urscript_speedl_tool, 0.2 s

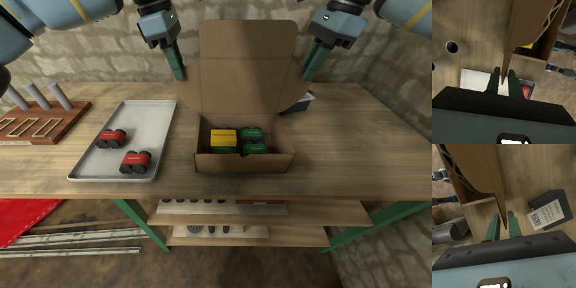R 220 174 405, -20 98 -1, 0 1 100, 18. L -88 173 408, 21 98 0, -1 0 -100, 19. Base. Head 3 46. Camera 1195, 0 72 69, 100 0 0

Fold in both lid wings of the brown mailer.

speedl(in_tool([0.001, 0.000, 0.025, 0.00, 0.00, 0.00]), a=5) # right
rq_move(255) # right
speedl(in_tool([0.000, -0.001, 0.027, 0.00, 0.00, 0.00]), a=5) # left
rq_move(255) # left
set_base([0.000, 0.000, 0.00])
set_head([0.00, 0.00])
